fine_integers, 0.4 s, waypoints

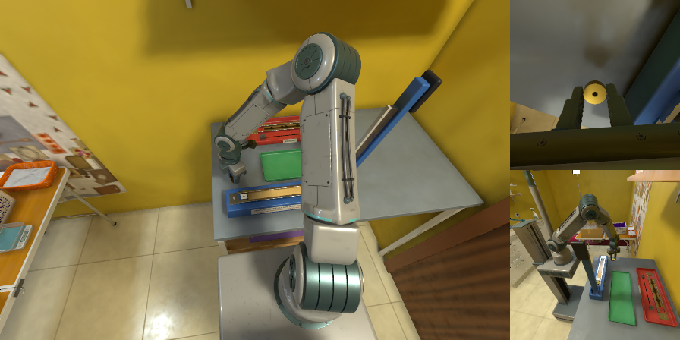R 477 153 53, 0 0 -100, -88 -48 0, 27. Base. Head -8 54. Camera -4 140 760, 58 -8 -81, -14 -99 0
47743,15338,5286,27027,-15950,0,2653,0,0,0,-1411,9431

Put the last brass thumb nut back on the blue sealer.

43498,16197,10350,27035,-15956,2,1078,1,0,3,-1409,9427
